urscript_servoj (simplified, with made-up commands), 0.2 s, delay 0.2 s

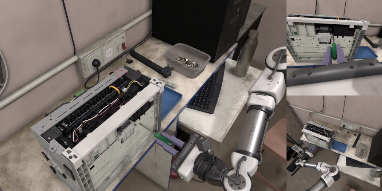R joints 34 83 -119 129 -12 -103 -87, 742 142 952, 99 -10 -13, -6 -96 28, 15. Torso joints 681. Camera 543 493 1521, 44 -57 -70, -80 -60 -1
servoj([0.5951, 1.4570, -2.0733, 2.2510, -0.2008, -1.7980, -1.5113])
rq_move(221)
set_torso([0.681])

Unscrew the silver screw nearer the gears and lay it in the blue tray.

servoj([0.8376, 1.1776, -2.0034, 2.2954, -0.4542, -1.5226, -0.8895])
rq_move(255)
